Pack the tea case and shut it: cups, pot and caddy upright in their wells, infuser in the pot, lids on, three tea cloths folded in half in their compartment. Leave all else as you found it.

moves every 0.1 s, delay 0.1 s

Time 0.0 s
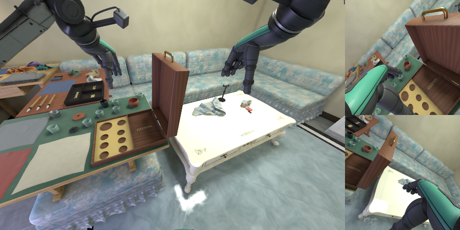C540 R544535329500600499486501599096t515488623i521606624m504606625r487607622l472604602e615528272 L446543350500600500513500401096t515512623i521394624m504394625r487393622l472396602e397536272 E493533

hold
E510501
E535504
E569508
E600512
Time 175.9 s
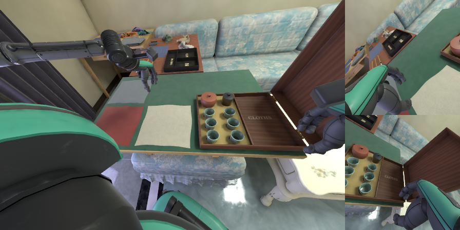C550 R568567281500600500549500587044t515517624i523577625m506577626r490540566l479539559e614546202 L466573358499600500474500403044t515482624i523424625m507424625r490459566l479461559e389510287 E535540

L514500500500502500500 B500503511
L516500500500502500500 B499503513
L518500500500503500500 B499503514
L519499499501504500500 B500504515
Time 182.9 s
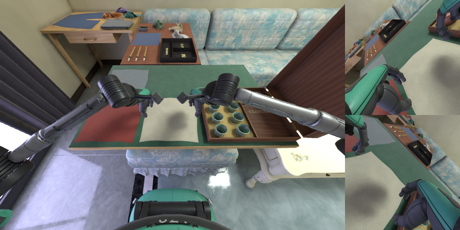C554 R522598327500600500481500598044t515517624i523577625m506577626r490540566l479539559e606556269 L471598327500600500484500401044t515482624i523424625m507424625r490459566l479461559e396573260 E500542

hold
hold
R500505499 L500504501
R499510499 L499510503
R499513499500501501500 L499513503
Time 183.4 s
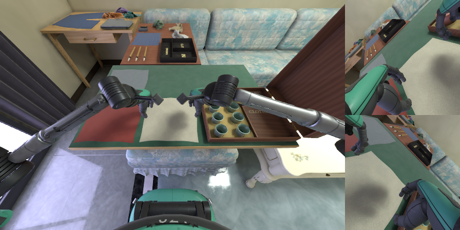C554 R522599327500600500481500598044t515517624i523577625m506577626r490540566l479539559e606556269 L471599327500600500484500401044t515482624i523424625m507424625r490459566l479461559e396573260 E500542

R498513499 L499513503
R499511499 L499512502
R499509499 L499509501e498499499
R500507500 L500507500
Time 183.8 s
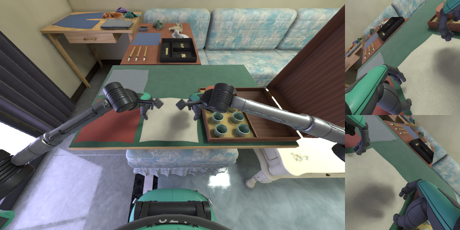C554 R521604327499600500482500598044t515517624i523577625m506577626r490540566l479539559e606558268 L470604328500600500484500401044t515482624i523424625m507424625r490459566l479461559e396575258 E500542

R500506500 L500506501
R500505500 L500506500499500500500
R500505500 L500506500
R500506500 L500506499
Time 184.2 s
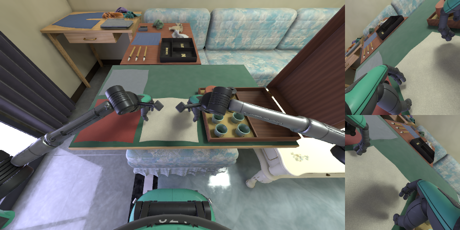C554 R521607327499600500482500598044t515517624i523577625m506577626r490540566l479539559e605559268 L470607328500600500484500401044t515482624i523424625m507424625r490459566l479461559e396574258 E500542

R500506500 L500505499
L500503500
hold
hold
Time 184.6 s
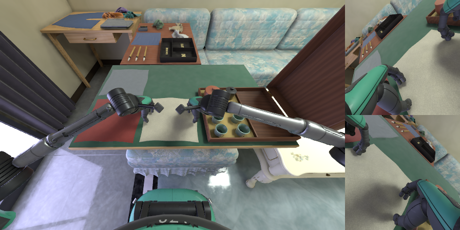C554 R521609327499600500482500598044t515517624i523577625m506577626r490540566l479539559e605560268 L470609328500600499484499401044t515482624i523424625m507424625r490459566l479461559e396575257 E500542

hold
R500501500 L500501499
R500503500 L500502499
R500504499 L500503500
R500503499 L500503500
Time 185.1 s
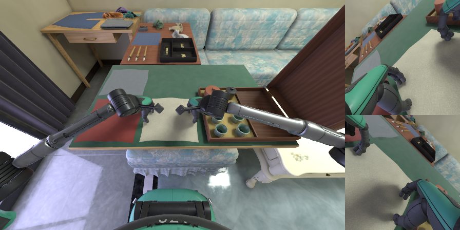C554 R521610327499600500482500598044t515517624i523577625m506577626r490540566l479539559e605560268 L470610328500600499484499401044t515482624i523424625m507424625r490459566l479461559e396575257 E500542

hold
hold
hold
R501500502 L499500502
R501500504 L499501504
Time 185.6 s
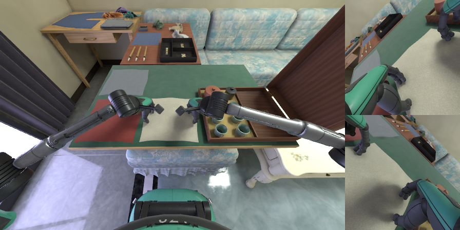C554 R521611327499600500482500598044t515517624i523577625m506577626r490540566l479539559e605561267 L470611328500600499484499401044t515482624i523424625m507424625r490459566l479461559e396575257 E500542

R501500503
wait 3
R500501500 L500501500m499498500
R500502500 L500502500m499498501
R500503500 L500503500m499497501
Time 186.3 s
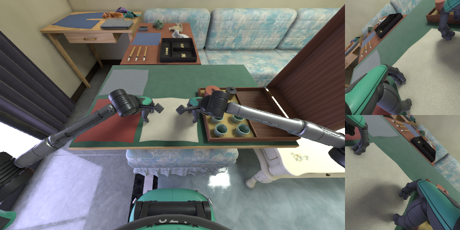C554 R521611328499600500482500598044t515517624i523577625m506577625r490540566l479539559e605561268 L470611329500600499484499401043t515482624i523424625m507425625r490459566l479461559e396575257 E500542

R500504500 L499504500
hold
Li501500500
Lt500501501
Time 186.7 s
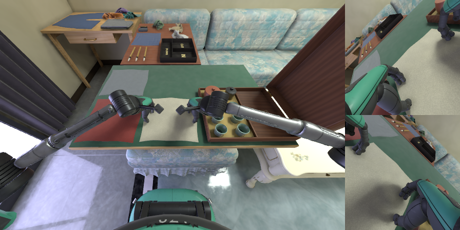C554 R521611328499600500482500598044t515517624i523577625m506576625r490540566l479539559e605561268 L470611330500600500484500401043t515482624i523424625m506425625r490459566l479461559e396576257 E500542

Lm500496502
Rt500503500i500497500m500497500 Lt500498500i500502500m500500501
Rt500509499i500496499m500496499r500500499 Lt501491499i499504500m500503500r500500499
Rt501518497i500491499m500491498r500500497l500500498 Lt501482496i499509499m500508498r500500497l500500497
Rt502526494i499489498m499488497 Lt502477494i499510498m500511497l501500497
Rt502523495i499492499r500500497l501500497 Lt501485497m500510498r500500497
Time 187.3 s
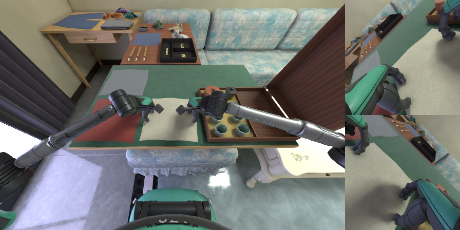C554 R521611328499600500482500598039t515519624i523572625m506573624r490540565l479539559e605561268 L470611330500600500484500401034t515476624i523428625m506426625r490459565l479461559e396576257 E500542

R500503502501500500500t501512497r500500497 L500504500t499513503i500497501m500495502r500500502l500500502
Rt499483505i501507502m501508503r500500502l500500502 Lr500500502l500500502
Rt498480505i501511502m501510503r500500502l500500502 Lt499516503i501494502
Ri502512502r500501503 Lt500509501i501494501m500495501r500500501l500500501
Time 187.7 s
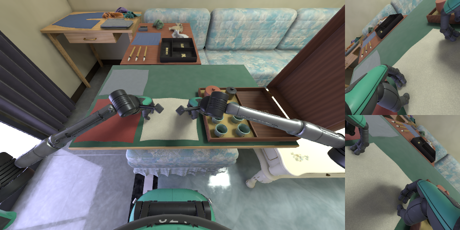C554 R521612328499600501482499598014t516537621i523565624m506566623r490540563l479539557e605561268 L470611330500600500484500401027t515472623i523430625m506430624r490460565l479461558e396576257 E500542

Rt499487502i501510501m500505501r500500502l500500501 Lt500508501m500496501l500500501
Rt499487501i501507500l500500501 Lt500508501i501494501m500496501
R500501501500500500500t499487501m500504501 L500500501500500500500m500495501
Rt499486501 Lt500508501i501493501
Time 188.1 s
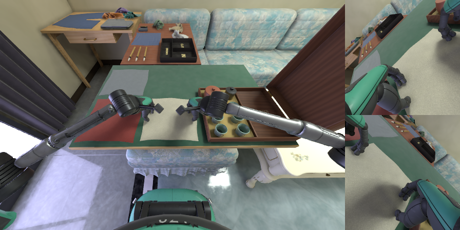C554 R521611329499600501482499598033t515526624i524576626m506573625r490540566l479539559e605561268 L470611330500600500484500401034t515477624i524429625m506428625r490460566l479461559e396576257 E500542

Rt499488501i500498500 Lm500496501
Ri499495500 Lm500498501
Lt499502500i500499500
Rm500499500 L500502500m500499501
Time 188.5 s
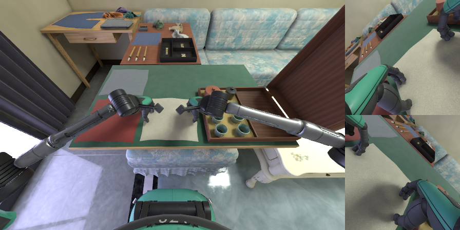C554 R521611329499600501482499598044t515517624i524577625m506576626r490540566l479539559e605561268 L470611330500600500484500401045t515483625i524423626m506425625r490460566l479461559e396576257 E500542

R500503499t500495501m500498500 L500503500t499500500i499502500
R500504499t500496501 L500504500i499503499
Lt500498500i499503499m500499501
R500505498t500497500 Li500503499
Rt500501500i500497500m500496500 Lt500497500i500501500
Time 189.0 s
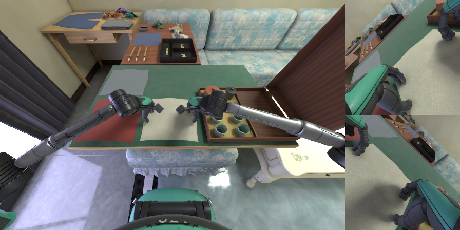C554 R521611329499600501482499598042t515517625i523574625m506574626r490540566l479539559e605561268 L470611330500600501484501401043t515484625i523426625m506425626r490460566l479461559e396576257 E500542

Rt500505500i500496500 Lt500496500m500500501
hold
Rt501509498i500496499m500495498r500500499 Lt500495499m500501500
Rt503523495i499489498m500488496r500500497l500501498
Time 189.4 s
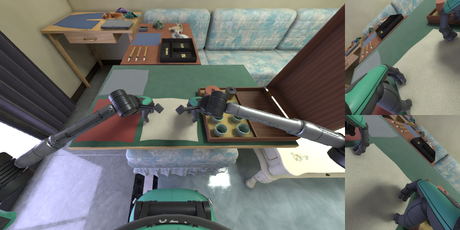C554 R521611329499600501482499598036t514519625i523571625m506571626r490540566l479539559e605561268 L470611330500600501484501401042t515483625i523426625m506425626r490460566l479461559e396576257 E500542

Rt504531491i499486497m499485495l501500497 Lt500495499
R501504502t503526493i499491498m499491497r500500497l501500497
Rt499488503i501509502m500510503r500500502l500500502 Lm501501500
Rt498478506i501513502r500500502l500500502 L500504499t500496500
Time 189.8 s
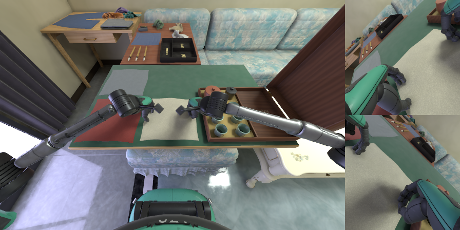C554 R521612329499600501482499598000t517546618i523560623m505557621r490540563l479539557e605561268 L470611330500600501484501401040t515481624i523426625m506425625r490460566l479461559e396576257 E500542

Ri501515503
Rt499488503i501512502m501506502r500500501l500500501 Lm500502500
R500500501500500500500t499489502m501505501 L500500501500500500500
Rt499488502i501507501
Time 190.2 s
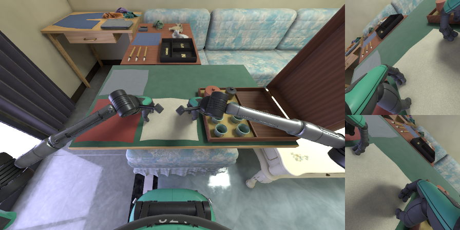C554 R521611329499600501482498598026t515529623i524572626m506569625r490540566l479539559e605561268 L470611330500600501484501401039t515480624i523426625m507425625r490460566l479461559e396576257 E500542

Rt499489501i500501500
Rt499490501i500495499m500499500 Lm500501500
Ri500494499
Lt500499500
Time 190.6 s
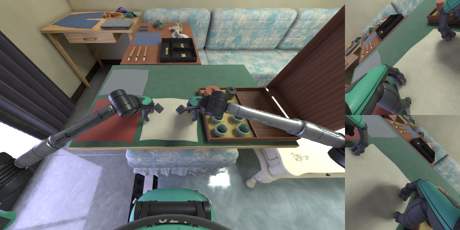C554 R521611329499600502482498598036t515523624i524575626m507572626r490540566l479539559e605561268 L470611330500600501484501401037t515479624i523426625m507427625r490460566l479461559e396576257 E500542

Ri500499500
R500503499t500503500i500495500m499495500 L500501500
R500504498t500505500 L500503500t499500500
Ri500495500m500495500
R501504500t501505500i500495500m500495500 Lt500501500
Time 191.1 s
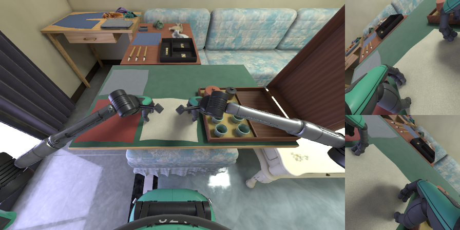C554 R521611329499600501482498598029t514523624i524568625m506567625r490540566l479539559e605561268 L470611330500600501484501401037t515479624i523426625m507427625r490460566l479461559e396576257 E500542

Rt501505500i500495500m500495500
Rt501506500i500495500m500495500
Rt500501500i500495500m500494500 L500503500t500502500m499500500
Ri500495500m500495500
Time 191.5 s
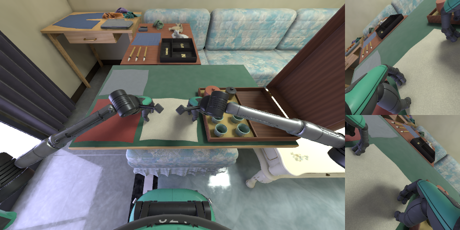C554 R521611329499600501482499598022t515525625i524562625m506562626r490540566l479539559e605561268 L470611330500600501484501401037t515479624i523426625m507427625r490460566l479461559e396576257 E500542

Ri500494500m500494500
Ri500494500m500494500 Lt500503501m500499501
Ri499494500m500494500
Ri499494499m500494499
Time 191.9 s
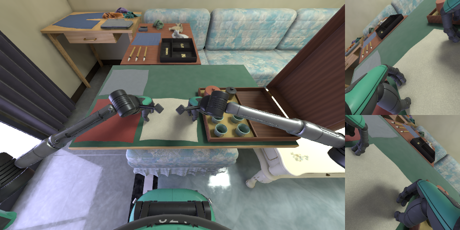C554 R521611329499600501482499598016t515524625i524555626m506555626r490540566l479539559e605561268 L470611330500600501484501401037t515479624i523426625m506427625r490460566l479461559e396576257 E500542

Ri500494499m500494499
Rt500506499i500498499m500498499 Lm500498500
Rt502524493i498492496m499492495r500501498l500500499 Lt501504500
Rt504540484i495485492m498485490r500500497l501500497
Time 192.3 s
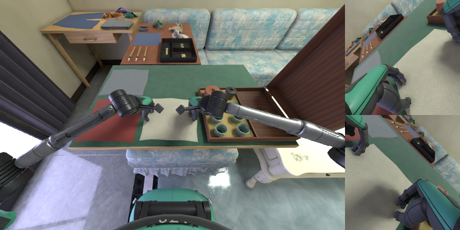C554 R521611329499600501482499598010t515524625i524549625m506549625r490540566l479539559e605561268 L470611330500600501484501401037t515479624i523426625m506427625r490460566l479461559e396576257 E500542

Rt506548476i494482490m498482487
Rt500493503i501504503m501504504r500500502l500500501
Rt501499501i501503501m501504503 Lt501504501
R500502500t503517494i498494497m499495498r499501500l500500501
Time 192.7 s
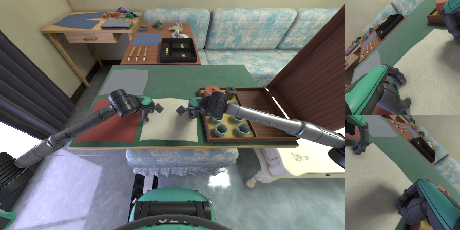C554 R521612329499600501482499598000t515540622i522545623m505543621r491540564l479539557e605561268 L470611330500600501484501401038t515479624i523426625m506427625r490460566l479461559e396576257 E500542

Rt505534483i495484492m498485490r500500497l501500497 Lt501505501m501498501
R500501500t505537478i494481490m497483488l501500497
R500500500t505536479m497485490r500500497
R500498500t506536478i493481489m497484489r500500497l500500498
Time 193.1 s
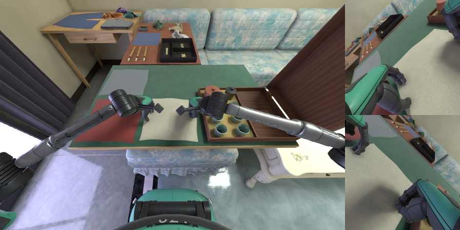C554 R521612329499600502482498598000t516541622i523546624m506543622r490540563l479539557e605561268 L470611330500600501484501401038t515479624i523426625m506426625r490460566l479461559e396576257 E500542

R500496500i493481489l500500498
R500495500t506537477r500500497l500501498
R500496500r500501497l500501498 L500502499
R500496500l500501498 Lm500497500
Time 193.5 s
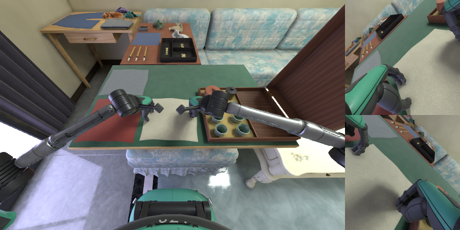C554 R521610329499600501482498598000t515541622i523545624m506542622r490540560l479539554e605561268 L470611330500600501484501401038t515480624i523426625m507427625r490460566l479461559e396576257 E500542

R500495500r500501498l500501498 Lt500505500
Ri494484490m498488490r499501498 Lm499498500
Rl500501499
Rt504531484i495487493m499491493r500501498l500501498
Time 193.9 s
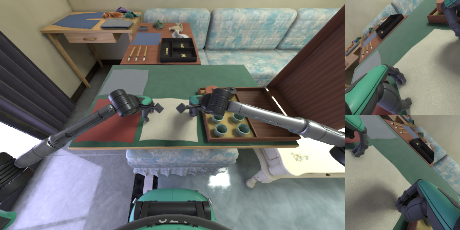C554 R521609329499600501482498598000t515542622i523546624m506543622r490541557l478541552e605560268 L470611330500600501484501401040t515481624i523426625m507425625r490460566l479461559e396576257 E500542

Rt502522489i497491495m499494496r500501498 Lt500504501
R499500500t501514493i498494497m499498498 Lt500505501i500498500m500498501
R499499500t500508495i499498499m499502500 L500499499t500510500i500494500m500493500
R500497500t499491500i501512502m499516503r500499504l500500503 L500496499t500511500m500493500
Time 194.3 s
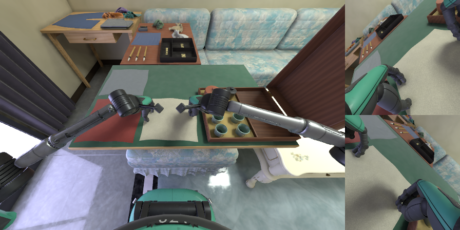C554 R521609329499600501482498598000t516544622i524549625m505545622r490542555l478542550e605560268 L470611330500600501484501401042t515481625i523425625m506424625r490460566l479461559e396576257 E500542

R500496500t498473502i502526502m500530504r500498509l501498507 L500492500t500509500m500493500
R500496500t499469503i502529502m499532504r500498507l501498506 L500489500t500499500m500499500
Ri500521500m501521501l500499503 L500491499t500495500m500502500
R500499500t500490501i499510499r500500502l500500502 Lm500503500
